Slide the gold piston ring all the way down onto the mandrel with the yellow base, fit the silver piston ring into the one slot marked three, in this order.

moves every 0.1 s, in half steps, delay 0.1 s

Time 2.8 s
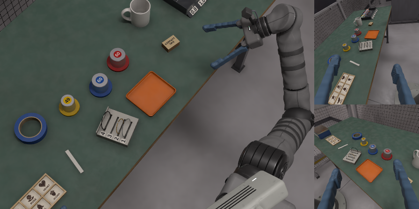C565 R555842460414550490486495599124e630865408 L466840320519547586584537461124e464872208

hold
R496502498
R488508493500502498496
R475518485498506492500
R459528476499508488492
R440540465497512482500
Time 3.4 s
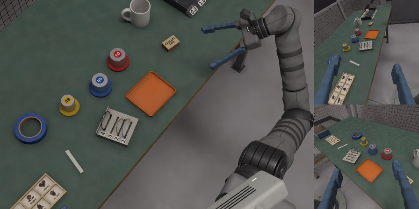C565 R554843460415551491487496599120e629866408 L466840320519547586584537461124e464872208

R422552456497514478495
R411562447495518476500e468530492
R403568443495520474495e464528496
R399568440496520472500e460522504
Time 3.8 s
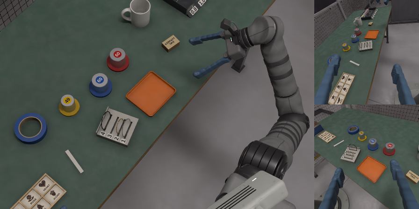C565 R542851453421561496494499600111e626870406 L466840320519547586584537461124e464872208

R397570438496520472495
R397570438496520472500
R397568438496520472495e472474543
R395568436496520470500e476444565
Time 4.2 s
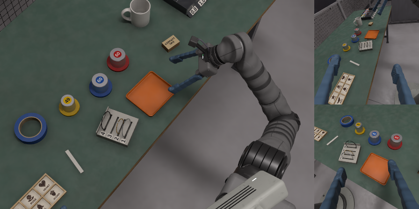C565 R527861445430572502504502600101e619872408 L466840320519547586584537461124e464872208

R395568436496520470495e469416584
R397568436496522472500e441418587
R399568438496522472495e406444575
R403568439496520472500e379464560
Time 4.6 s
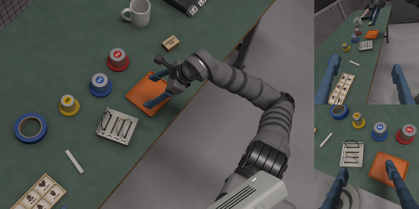C565 R507873433446584507518503598091e614861421 L466840320519547586584537461124e464872208

R403568441495520474497e365472547
R413562447497518476500e372472537
R426554456497516480500e388472526
R444542467497512484500e413476517
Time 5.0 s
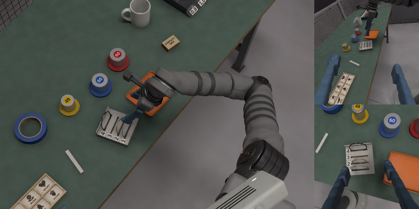C565 R491884423461591511529501596083e593856430 L466840320519547586584537461124e464872208

R461530478499508488500e437482509
R477518487e462490504
R488510493e482496501
hold
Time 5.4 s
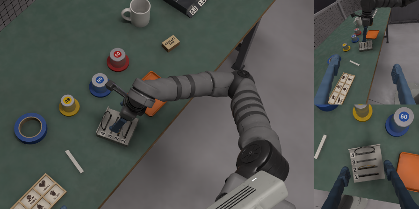C565 R483890419469594512535499594083e580852432 L466840320519547586584537461124e464872208

hold
hold
R500506500
R502516500e508496502
R502532502e512494503
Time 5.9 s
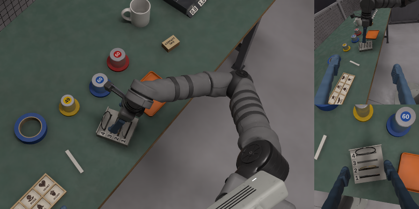C565 R483891419469594512535499594083e580852432 L466840320519547586584537461124e464872208

R502546502e514494503
R498558502e512496503
R496562502e508498500
R494558504e504498502
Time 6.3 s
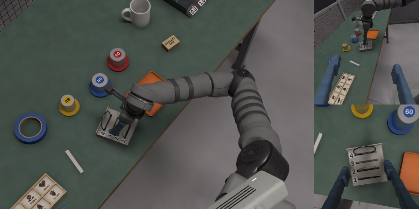C565 R483897419470595512535499594083e582852433 L466840320519547586584537461124e464872208

R494548504e502502500
R496534502
R498522500
R498512500
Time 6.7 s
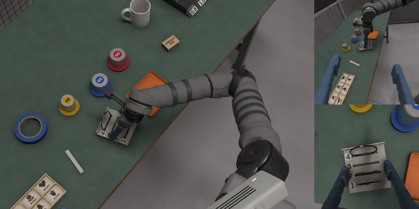C565 R482906420470595512535499594083e582852433 L466840320519547586584537461124e464872208

hold
hold
R500500500500500500470
hold
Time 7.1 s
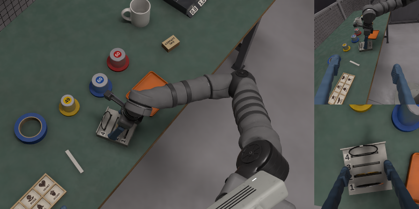C565 R482907419469594512535500594083e582852433 L466840320519547586584537461124e464872208

hold
hold
hold
hold
